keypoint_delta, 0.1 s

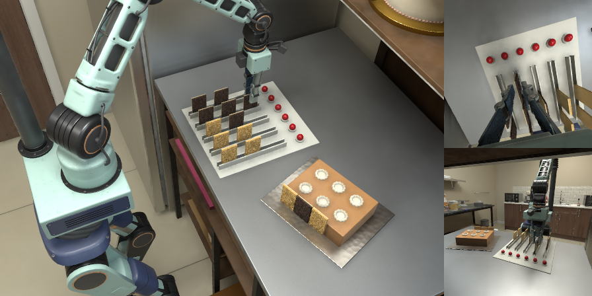R 96 1056 1103, 0 100 0, 41 0 -91, 21. Base. Camera 1140, 0 77 64, 100 -1 0

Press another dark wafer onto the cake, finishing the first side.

R500500500505500488495500512 B500500500
